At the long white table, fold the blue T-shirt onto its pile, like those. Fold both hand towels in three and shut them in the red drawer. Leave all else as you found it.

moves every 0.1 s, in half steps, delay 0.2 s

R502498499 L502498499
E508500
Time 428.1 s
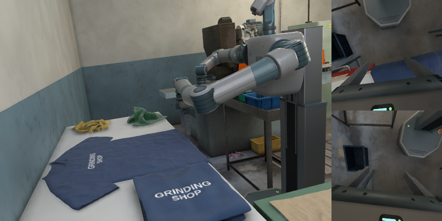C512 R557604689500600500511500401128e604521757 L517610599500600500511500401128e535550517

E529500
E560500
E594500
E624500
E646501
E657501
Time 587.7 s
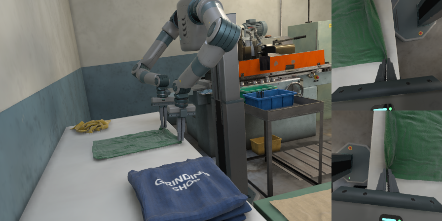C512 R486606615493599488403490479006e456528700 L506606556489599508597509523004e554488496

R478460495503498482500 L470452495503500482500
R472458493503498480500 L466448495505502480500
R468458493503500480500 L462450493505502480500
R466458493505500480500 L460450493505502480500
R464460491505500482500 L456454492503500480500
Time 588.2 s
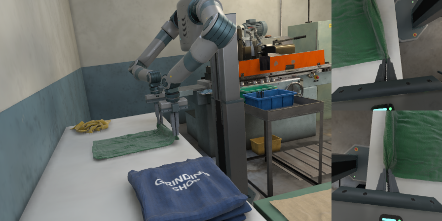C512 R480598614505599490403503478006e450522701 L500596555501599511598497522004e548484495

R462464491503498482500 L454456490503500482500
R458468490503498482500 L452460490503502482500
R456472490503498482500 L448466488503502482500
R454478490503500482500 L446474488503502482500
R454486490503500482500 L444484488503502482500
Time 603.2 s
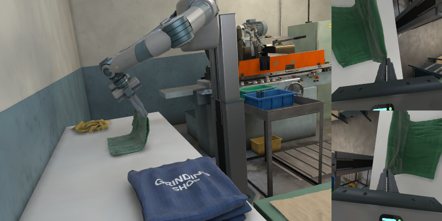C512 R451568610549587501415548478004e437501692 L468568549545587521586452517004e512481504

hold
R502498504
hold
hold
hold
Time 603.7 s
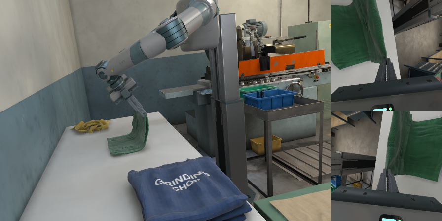C512 R451568610554584501418553478004e438501691 L468568549549585521584447516004e509481506

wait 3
R512498506 L512498506502500500500
R524498507502500500500 L524500507
R542500512502500502500 L538500511502498502500
R557500514500500504500 L548500512500498504500
R569500518498500506500 L557498516498498506500
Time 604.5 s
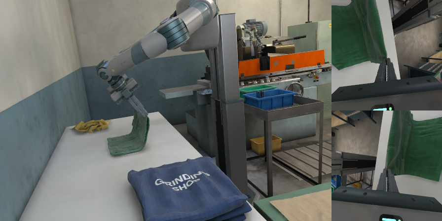C512 R453568610553585502418552479004e438502692 L470568550549585521584448516004e511481504

R577500519498500506500 L563498516498500506500
R581500521498500506500 L567500518498500508500
R579502521498500506500 L567500518
R575500519498500506500 L565500516498500506500
R571500519498500506500 L559500516500500506500
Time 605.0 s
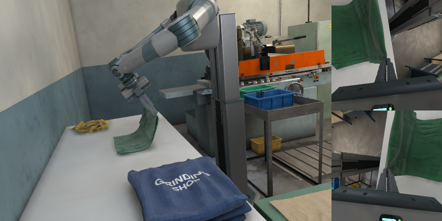C512 R468569614549587501415548478004e439506698 L483569553544587521586452517004e522480499

R559500516 L551500514498500506500
R547500514500500504500 L538498511
R528498509500500502500 L524498509
hold
hold
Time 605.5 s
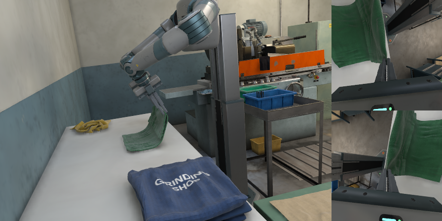C512 R479569616545589501413544478004e440508701 L492569555541589520588456517004e530479497

hold
L502498502500500502500
hold
hold
hold
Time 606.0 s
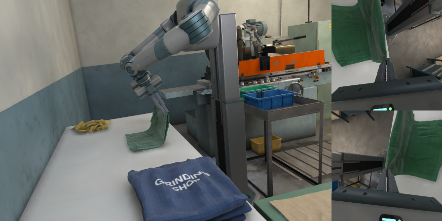C512 R480569616546589501413545478004e440508701 L492569555541589520588456517004e530479497

hold
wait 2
R494500500498500502500 L492498500498500502500
R482502499498500504500 L482498499498498504500
R466504495496500506500 L468502497e478496505
R454508492 L458506496498500506500
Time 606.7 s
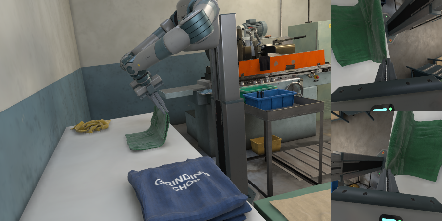C512 R479569616545589500413544478004e440508701 L491569555540590520588457518004e530479497

R446512490498500506500 L452512494498500506500
R442520488498500506500 L448518492498500508500
R444528488498500508500 L450530492498500508500
R448538490498502508500 L452538492498500508500
R450544492498502508500 L454544492
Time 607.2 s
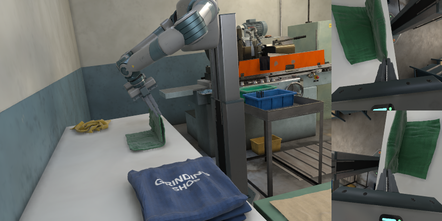C512 R468573614542591499411541477004e439506700 L482572553536591519590460518004e525480499

R452546492498500508500 L452544494496500506500
R452546492498500506500 L452544494496500506500
R452546492498500506500 L452544494498500506500
R452546492498500506500 L454546492498500506500
R454546492498500506500 L454546492498500506500
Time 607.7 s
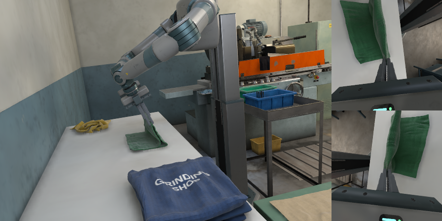C512 R459581612539592498410537477004e440507697 L473581551534592518591463519004e519484502

R454544492 L452546492
R454544492498500504500 L452544492498498504500
R452544494498500504500 L452544492498500504500
R452546494 L454544492
R454546492498502504500 L454544492498500504500
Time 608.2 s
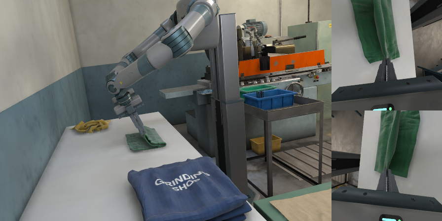C512 R448592609536593498409535477004e442509692 L462592549531593518592465519004e511491508

R454544492 L456544492
R456542492 L458542492498500504500e461522535
R458538492500500504500 L462538493498500504500
R464532493 L466532495
R472524495 L474524495
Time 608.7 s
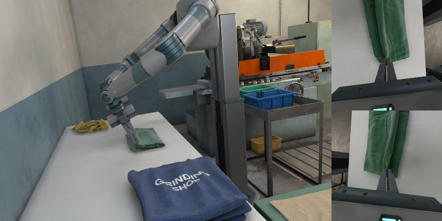C512 R438601607535593497409534477004e445510684 L452601547530594518592467519004e504496515

R484514499 L484514499
hold
R500500502498500502500
hold
hold
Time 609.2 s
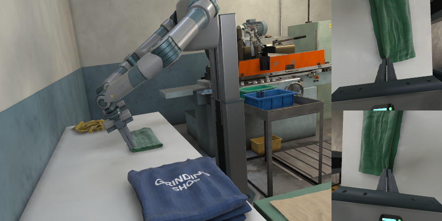C512 R434605606534594497408533477004e447510679 L448605546529594517593468519004e501498518

hold
R496498500500500502500 L498500500
R492500500 L492502498
R490502500 L490502498
R490502500500500500512 L490500500500500500513
R494498500 L494498500
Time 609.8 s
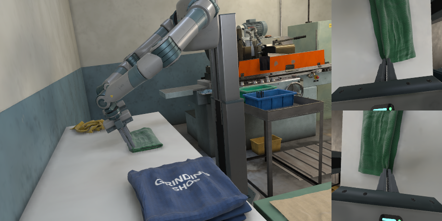C512 R433605606534594497408532477004e447510679 L448605546529594517593468520004e500498519

R496494500500500500519 L496494502500500502515
R496488502 L496488500
R492482500500500502500 L492482500
R488472500498500506500 L488472498498500504500
R482462499498500510500 L482462499498500510500
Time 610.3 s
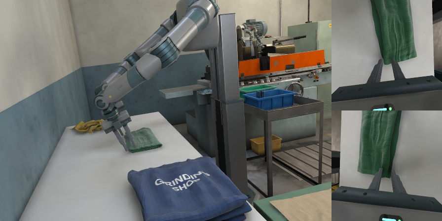C512 R432605606534594497408533477031e447509677 L446605545529594518593468519032e499498519

R484448501497500516500 L482446499499500516500
R486434501497500520500 L484432499499500520500
R490420500497500524500 L490420500497500524500
R494418502497500524500 L494418500497500526500e544450450
R496438502499500518500 L496438502
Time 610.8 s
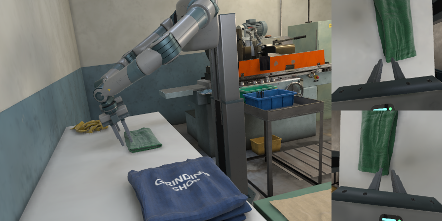C512 R428596605525597496406523477031e441504685 L442595545520597516595477520032e504492512

L498464502500500510500
L500488504
hold
R502498502
hold
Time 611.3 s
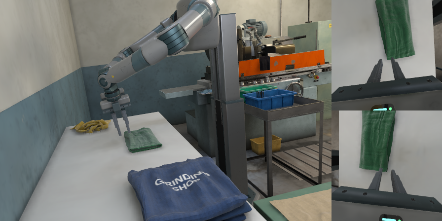C512 R427586605515599495404514477031e438500689 L442586545510598515597487520032e509487508

R504496508498498502500
R503496514496492504500
R499496524494486504500
R497496534490478506500
R498496544488472508503
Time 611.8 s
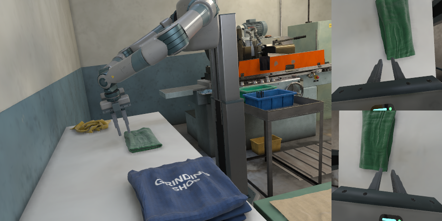C512 R427586606515599495404513475031e438500690 L442586545510598516597487520032e509487508

R498496550486468510500
R498496552486464510500e493504570
R498496552484464509500e495506572
R498496552484464509500e497504574
R498496552484464511500e499502576
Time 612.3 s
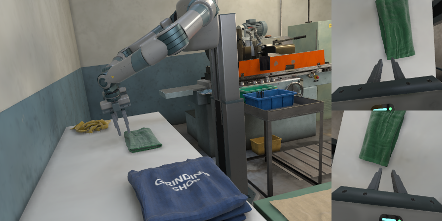C512 R426586615510599489411503454034e435500706 L442586545510598516597487520032e509487508

R498496552484464511500
R498498552486464510500
R498496550486464510500
R500496548486464510500
R500498548484464511500
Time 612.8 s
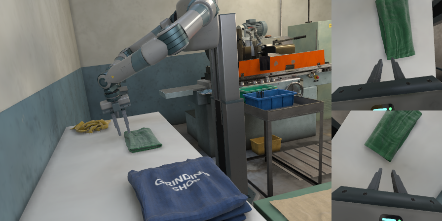C512 R425586624507598481424493435034e435500719 L442586545510598516597487520032e509487508

R498500548480466511500
R498502548476468511500
R498506548476470511500
R500510548474470511503
R500514546474470511500
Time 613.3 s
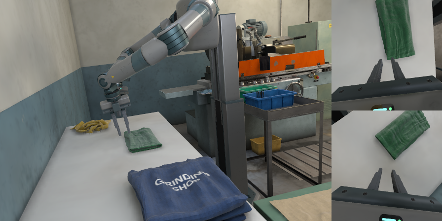C512 R425586634505595469446477419034e438500738 L442586545510598516597487520032e509487508

R500518546474470511500
R502522544474470511500
R500524544474470511500
R502528544474470511500
R502530544474470511500
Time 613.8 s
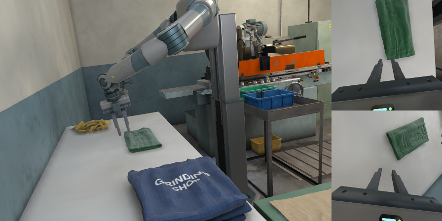C512 R424589643506588454466458416037e444502753 L442586545510598516597487520032e509487508

R502532546476472511500
R500532544476472511500
R499532540476474511500
R501530536478476511500
R503524528482480509500
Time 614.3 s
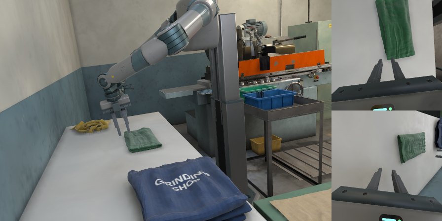C512 R424596652511580441487442419037e451506762 L442586545510598516597487520032e509487508

R503516522488486506500
hold
hold
hold
hold
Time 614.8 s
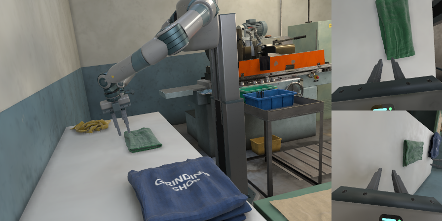C512 R424600657515574435498434425037e455510764 L442586545510598516597487520032e509487508

R502496504502504498500
R500492506506508496500
R498486510510516492500
R498482512514522488500
R497478516515528485500
R495476518517530483500e476460505
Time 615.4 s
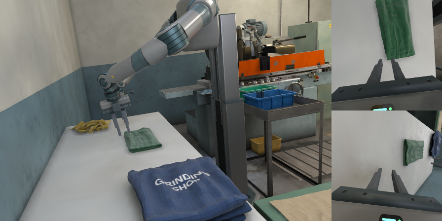C512 R424599658513576436493437423037e454507765 L442586545510598516597487520032e509487508

R493476520519532483500e476460505
R493478522519534483500
R493478522519534483500
R493478522519534483500
R493478522519532483500
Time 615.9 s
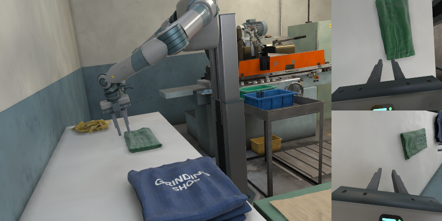C512 R422595662509582444468449420037e450499767 L442586545510598516597487520032e509487508

R491478522519532483500
R493482522519532483500
R491482524519534483503
R493484524519532483500
R491482524517534483500
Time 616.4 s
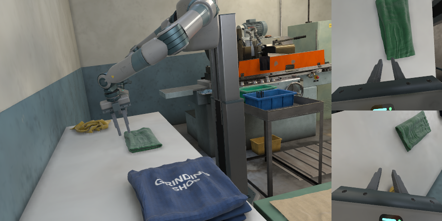C512 R420591666507588454445465424037e448495767 L442586545510598516597487520032e509487508

R491484524517534483500
R491484524515536485500
R489484526514536488500
R485484527510538492500
R483486529510540492500
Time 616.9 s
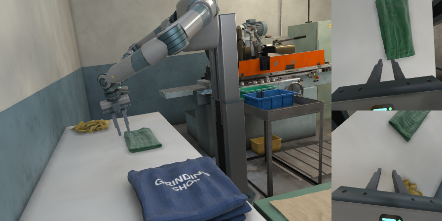C512 R418588671508593463424481437040e446492767 L442586545510598516597487520032e509487508

R483486529508540494500
R481484529508540494500e498484506
R481484531508540494500
R479486533510540492500
R479488533510540492500
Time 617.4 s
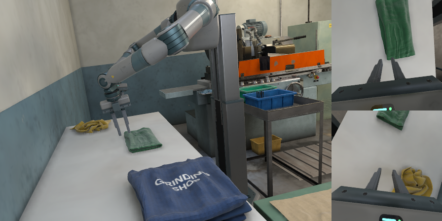C512 R414585677503595468409489460040e447489770 L442586545510598516597487520032e509487508

R477486533510540494500
R477486529508538494500
R485490523506526496500
hold
hold
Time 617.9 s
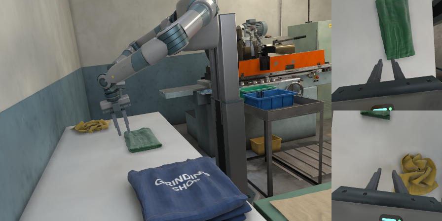C512 R409583683500596473401496487040e447487771 L442586545510598516597487520032e509487508

R502498502500502500500
R502498500
hold
hold
hold
hold
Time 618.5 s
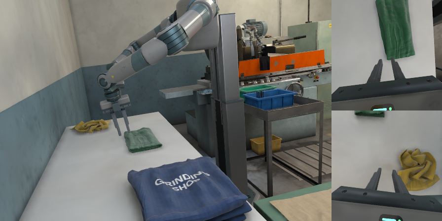C512 R408582684499597474400497491040e447487772 L442586545510598516597487520032e509486508

hold
R504500500
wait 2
R494494508502512498500
R485492519506526496500
R479490527508536494500
R477490529510540494500
R477492527510540494500
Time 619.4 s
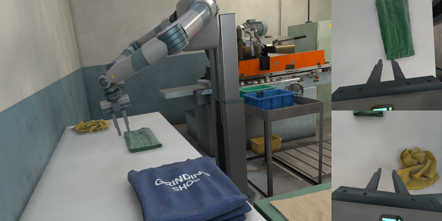C512 R407582685499597476400499499040e447486772 L442586545510598516597487520032e509486508

R477492527510540494500
R479494523508540494500
R479496521508540494503
R479498519506540494500
R479500519504540496500
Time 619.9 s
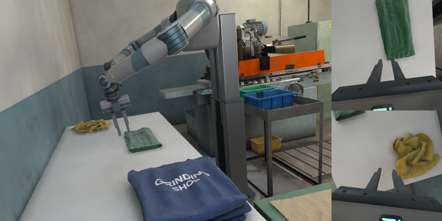C512 R403581690498598482403502524040e446486771 L442586545510598516597487520032e509486508

R481502517502542500500
R481506517502542502500
R481508515502542502500e496504492
R481512515502542500500
R478514513502542500500
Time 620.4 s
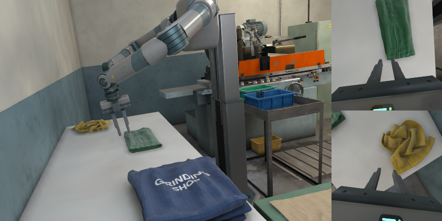C512 R398582694495599486416503554043e446487770 L442586545510598516597487520032e509487508

R478516513502542502500
R478520513502542502500
R480522513502540502500
R480524513500540502500
R480526511500542502500
